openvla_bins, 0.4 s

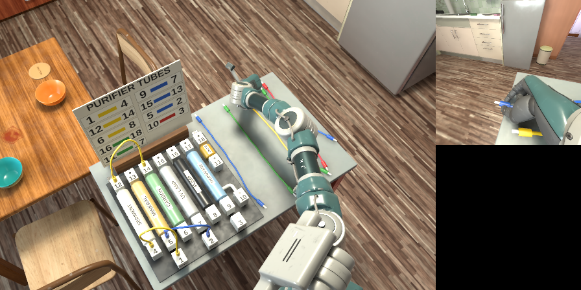R 101 -246 1607, -31 -3 95, 85 -46 26, 1, tips 16 35 124, 16 58 125, 7 44 64, -10 43 57, -22 42 51. Base. Camera 2092, -1 -50 -87

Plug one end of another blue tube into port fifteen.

121 131 134 128 128 128 0 127 124 129 128 133 130 128 128 129 128 128 128 128 128 128 128 128 128
